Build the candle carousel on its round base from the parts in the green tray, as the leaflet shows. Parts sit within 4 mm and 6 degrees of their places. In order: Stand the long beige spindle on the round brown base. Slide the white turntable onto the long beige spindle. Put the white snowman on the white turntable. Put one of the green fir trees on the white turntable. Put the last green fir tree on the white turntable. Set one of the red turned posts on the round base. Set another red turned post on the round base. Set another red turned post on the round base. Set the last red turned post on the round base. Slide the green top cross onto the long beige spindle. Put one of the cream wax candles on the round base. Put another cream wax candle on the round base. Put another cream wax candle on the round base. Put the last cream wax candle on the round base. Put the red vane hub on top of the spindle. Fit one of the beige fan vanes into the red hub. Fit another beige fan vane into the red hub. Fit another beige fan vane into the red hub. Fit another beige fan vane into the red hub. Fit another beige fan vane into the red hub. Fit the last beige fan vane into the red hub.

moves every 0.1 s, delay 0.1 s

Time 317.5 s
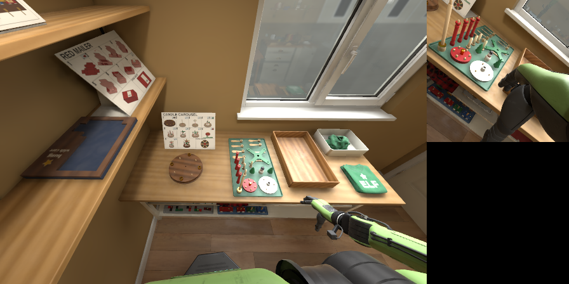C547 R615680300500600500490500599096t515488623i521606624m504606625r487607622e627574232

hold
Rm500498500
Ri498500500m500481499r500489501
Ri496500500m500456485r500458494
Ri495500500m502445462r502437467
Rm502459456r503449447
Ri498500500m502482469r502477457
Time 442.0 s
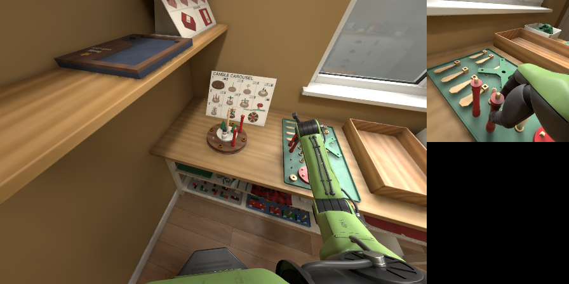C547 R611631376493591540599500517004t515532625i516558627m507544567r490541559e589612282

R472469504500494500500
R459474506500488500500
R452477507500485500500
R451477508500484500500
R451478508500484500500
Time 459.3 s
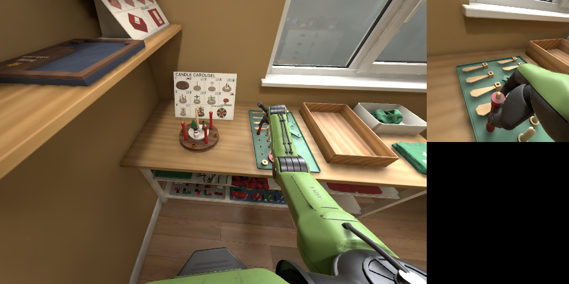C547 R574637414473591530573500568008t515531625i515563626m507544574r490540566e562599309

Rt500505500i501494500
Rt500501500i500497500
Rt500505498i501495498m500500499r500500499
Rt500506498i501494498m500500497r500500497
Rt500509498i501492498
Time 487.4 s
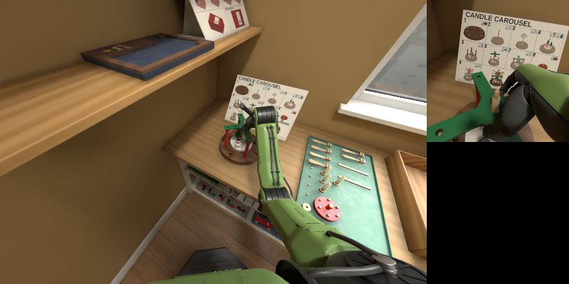C547 R543618386465590527560499580040t516508625i515581626m506544565r490542557e552619293

R500500499
R500501499
R500503500499500500500
R500505501498500500500
R500504501
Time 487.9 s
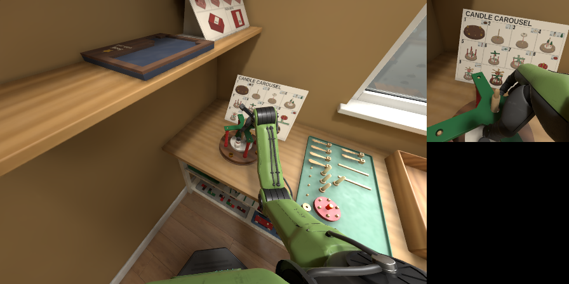C547 R543619386465590526560500580040t516508625i515581626m506544565r490542557e552619293

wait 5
R500500500
hold
hold
Rt501504500i500496500
R500500500t500501500i500500501
Rt500498500i500502500
Rt500497500i500503500
Rt500496500i500503499
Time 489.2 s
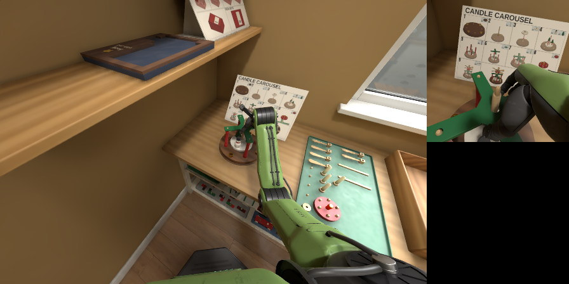C547 R543620386465590526560501580042t516507625i515583626m506544565r490542557e552619293

Rt500494500i500508500m500500502r500499502
Rt500496500m500499505r500499505
Rt500499500m500500506r500499505
R500496500m500500506r500499505
R500490500m500500505r500499504
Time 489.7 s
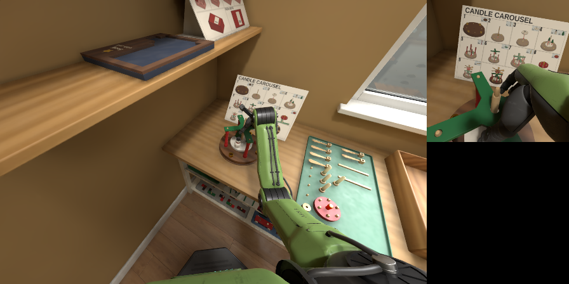C547 R543620386465590525560501580051t516502625i515591626m506544570r490541562e552619293

R507486500498501498500
R518485500496502496500
R531488501494502493500
R542494501492502490500
R548498500491501489500
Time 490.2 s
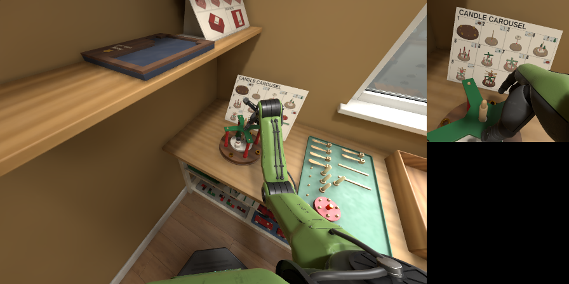C547 R552614386473594520562501578050t515502625i515591626m506544574r490540566e559612298

R550499500491500488500
R550499500492498488500t500507500i500494500
R549499500492497488500t500510500i500490500
R544499500493496489500t500510500i500490500
R535500500494496491500t500509500i500490500
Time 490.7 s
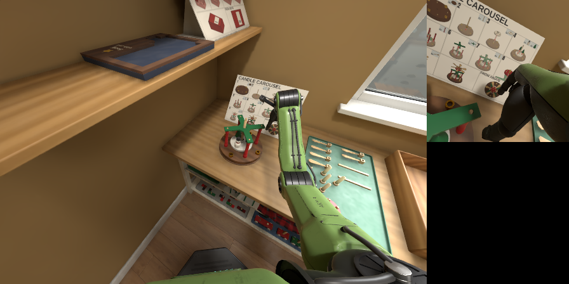C547 R578614386493600505561500580039t516510625i515584626m506544574r490540566e570605302

R523500500497498494500t500509500i500489500
R510499499t500509500i500488500
R502499499500500499500t500509500i500493500
Rt500505500i500496500
R500500500t500504499i500493499m500500499
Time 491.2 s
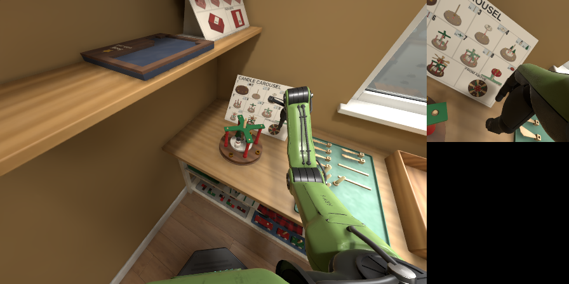C547 R587614386500600501558499581019t515523625i515570626m506544574r490540566e573603302

Rt500503499i500497499m500500501
Rt500504499i500495499m500500501 B500500496
Rt500507499i501494499m500500498r500500498 B499500484
Rt500499500i499500500m500501500r500500501 B498500466
R502500499t500503499i500497499m500500499r500500499 B497500450
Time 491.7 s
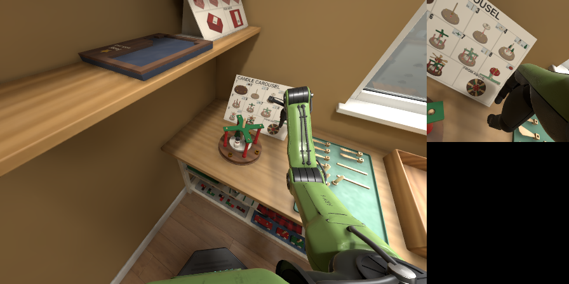C547 R587614386500600500558499581008t516529624i516562625m506544573r490540565e575603300

Rt499498501i499504501m500500501r500500501 B496500439
R501500499 B496500433
Rm500500501r500500501 B496500432
B496500435
Ri500501500 B496500444
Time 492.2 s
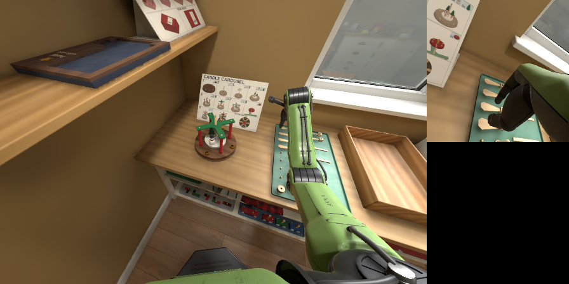C547 R587614386500600501558499581012t515527624i515566626m506544574r490540566e575603300

B498500458
B499500475
R498500501
R498500501
hold
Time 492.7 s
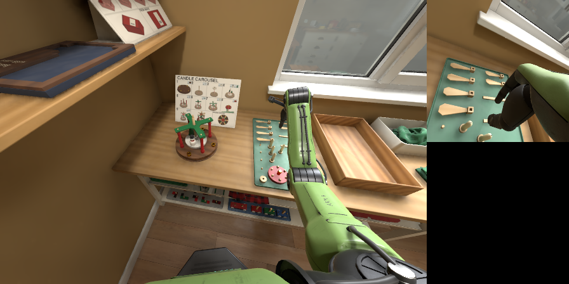C547 R587614386500600501558499581013t515527625i515566626m506544574r490540566e573603302

hold
hold
R498513500
R497527500500499500500
R496539500500498500500
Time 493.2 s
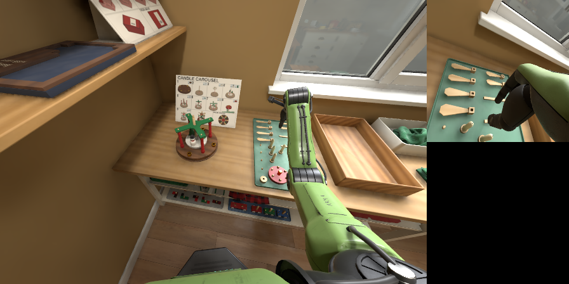C547 R586618386500600501558500581013t515527625i515566626m506544574r490540566e573605300

R497543501500498500500
R498540500
R499529500500499500500
R500515500
R500505500
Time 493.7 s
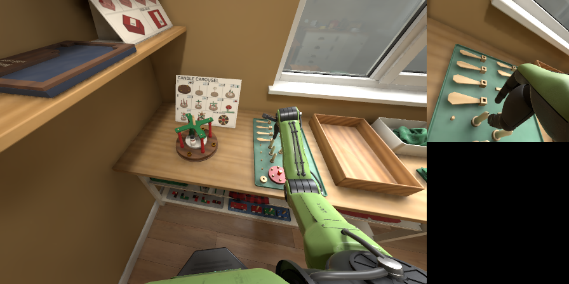C547 R585636386500600500556500583013t515527625i515566626m506544574r490540566e572611295

hold
hold
R500509500500499500500
R500518500
R500522500500499500500
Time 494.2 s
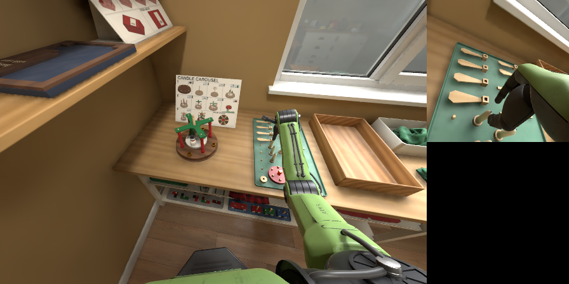C547 R585639386500600500555500584013t515527625i515566626m506544574r490540566e571612294

R500518500
R499512500500499500500
R499504500
hold
Rt500505500i500495500
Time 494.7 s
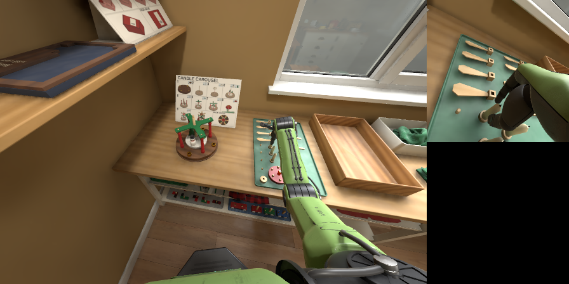C547 R585645386500600500554500584013t515527625i515566626m506544574r490540566e571614293

Rt500506500
Ri500494500
Rt500505500i501494500
Rt500505500i501494500
Rt500501499i500498499
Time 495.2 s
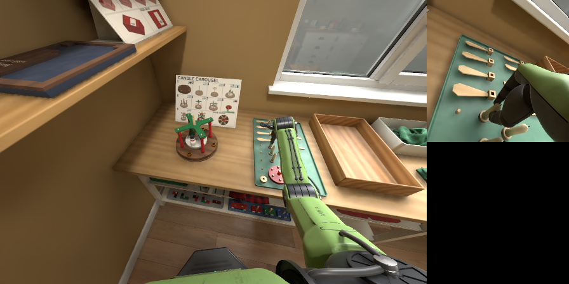C547 R585645386500600500554500584003t515533625i516559626m506544574r490540566e571614293

Rt501505498i501494498m500500498r500500499
Rm500500497r500500497
Rt501507498m500500497
Rm500500497r500500497
Rm500500497r500500497
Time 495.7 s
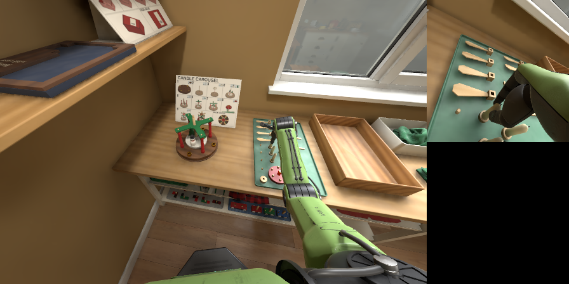C547 R585645386500600500554500584002t515534624i516559626m506544571r490540563e571614293

Rt500506499m500500497
hold
R500499500m500500498r500501499
R500493500
R499485500500501500500
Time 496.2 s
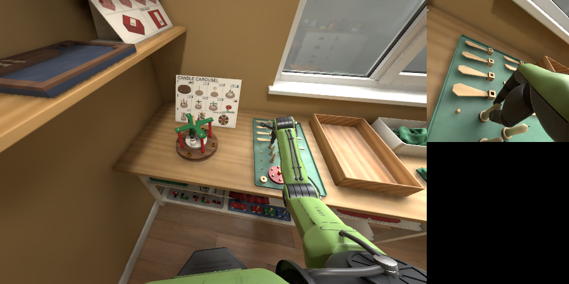C547 R585644386500600500554500584002t515534625i516559626m507544567r490541560e571613293

R496476499
R489472499500498500500
R472479499500493500500
R456489499500488501500
R449496498500485501500
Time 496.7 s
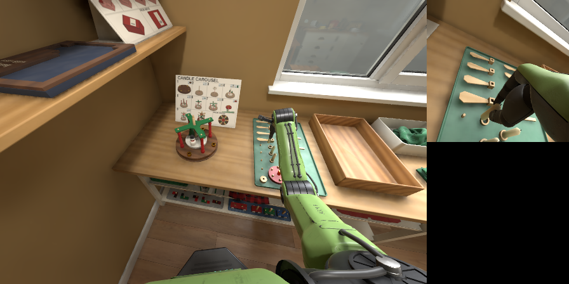C547 R575634386499600501547500588002t515534625i516559626m507544567r490541560e567613295

R447497498500484501500
R447497498500483501500t502506498
R447497499500483501500
R447497499500483501500
R446496499500483501500
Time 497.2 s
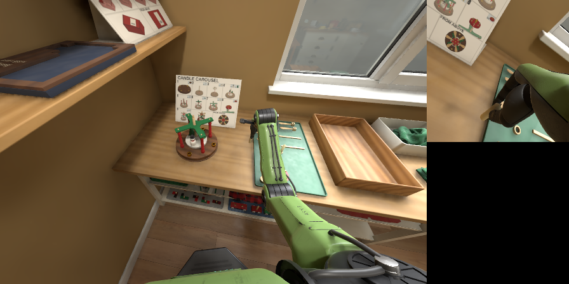C547 R548632385498600501518500598002t516534624i516559626m507544567r490541560e552617295

R447496498500483501500
R447496498500483501500
R446497498500483501500
R446497498500483501500
R448496498500483500500
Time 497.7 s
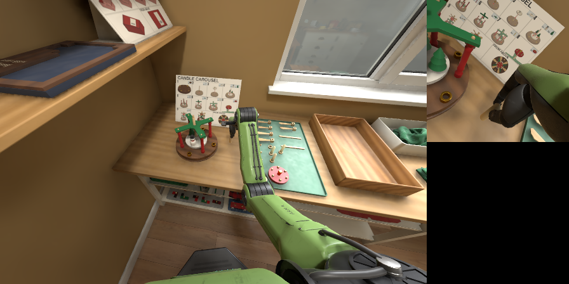C547 R520631383497600500487500599002t516534624i516559626m507544567r490541560e535616296

R450496498501484500500
R459497498500487501500
R469498499500491501500
R483499499
hold
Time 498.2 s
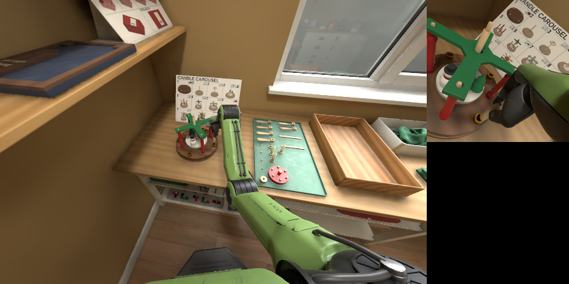C547 R502629383497600500467499594002t516534624i516559626m507544567r490541560e525613296

hold
R499500500500500500500
R499500500
hold
R501505502502499499500
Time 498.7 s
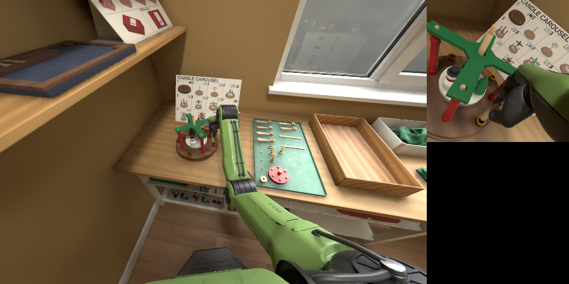C547 R502629383497600500467499594002t516534624i516559626m507544567r490541560e524613296

R502510503504499499500
R502513502504499499500
R501511501
R500507500
R500503500
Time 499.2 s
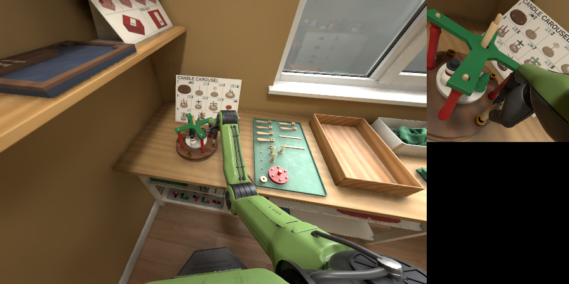C547 R502634384498600504466495594002t516534624i516559626m507544567r490541560e525615294

hold
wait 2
R501501500
R501504500
R501506500
R500504500
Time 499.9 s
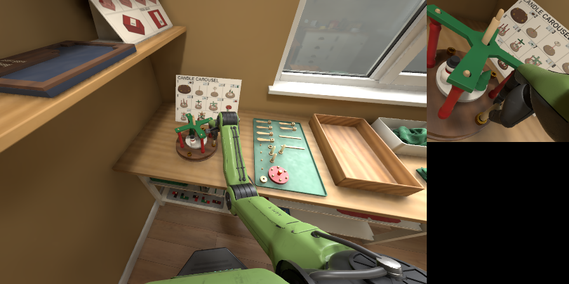C547 R502636384498600504466496594002t516534624i516559626m507544567r490541560e525616293

R500502500501500500500
hold
Rt500505499i500494498
hold
R499503500
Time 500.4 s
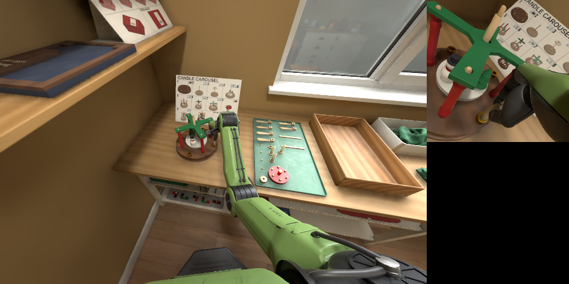C547 R503637384498600505466495594003t515534625i516558626m507544567r490541560e525616293

R499506501
R500506500499499499500
hold
R500500500500500500500
hold
Rt501504499i501496499
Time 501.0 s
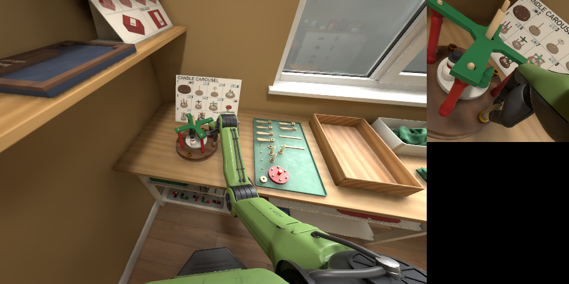C547 R502638384499600504465495594003t515533625i516558626m507544567r490541560e525616293

Rt500501500i500499500
Rt500499500i500501500
Rt500498500i500502500
Rt500497500i499503500
Rt500496500i499504500
Rt500495500i499506500m500500502r500499503
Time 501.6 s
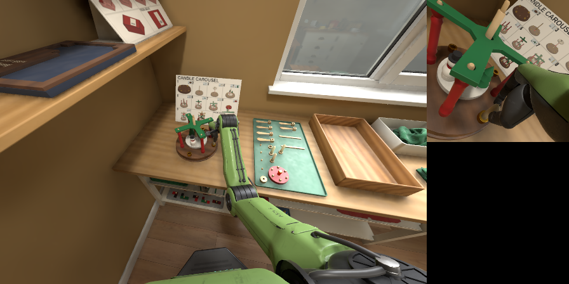C547 R502638384499600504465495594008t515530625i515562626m507544567r490541560e525616293

Rt500497500r500499504
Rm500500502r500499505
Rm500500502
Rm500500502
Rm500500502r500500501
R500499500m500500502
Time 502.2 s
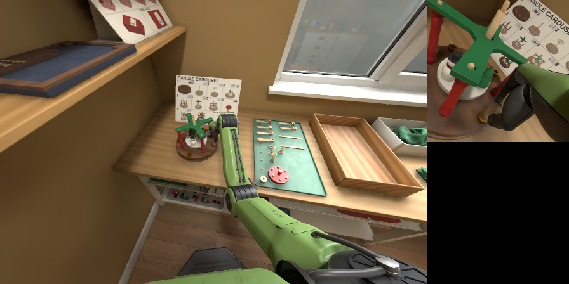C547 R502638384499600504465495594013t515527625i515567626m507544571r490540566e525616293

R500492500m499500502
R502485500m499500502
R512479499500503500500m500500502
R525478497499507500500
R540486496499513500500m500500501
